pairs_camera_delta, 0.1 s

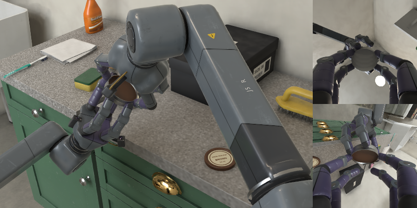R -57 -47 864, -20 22 95, -74 -67 0, 66, tips 22 -42 176, 22 43 176, -22 25 172, -22 -25 172. L -80 -23 872, 53 -59 -61, 2 -71 70, 50, tips 23 34 175, 22 -36 175, -22 -36 175, -22 34 176. Camera 658, -4 -84 -54

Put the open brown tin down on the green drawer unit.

R: position x=+0 y=+0 z=+0 rotation rx=+0.0 ry=+0.0 rz=-0.1 grip=-16 thumb thumb_x=+0 thumb_y=+28 thumb_z=-8 index index_x=+0 index_y=-42 index_z=-14 middle middle_x=+0 middle_y=-23 middle_z=-9 ring ring_x=+0 ring_y=+23 ring_z=-9 | L: position x=+0 y=+0 z=+0 grip=-15 thumb thumb_x=-1 thumb_y=-29 thumb_z=-11 index index_x=+0 index_y=+43 index_z=-17 middle middle_x=+0 middle_y=+43 middle_z=-17 ring ring_x=+0 ring_y=-41 ring_z=-17
